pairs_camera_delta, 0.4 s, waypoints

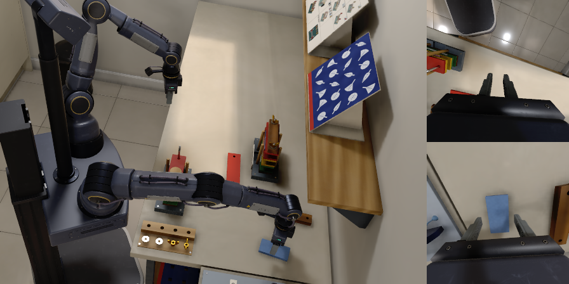R 228 371 1740, -13 68 72, 29 -67 68, 72. L -181 -178 1925, -13 68 72, -13 -74 66, 24. Base. Camera 1535, 13 -68 -72

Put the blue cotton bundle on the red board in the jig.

R: position x=-7 y=+26 z=+29 | L: position x=+0 y=+0 z=+0
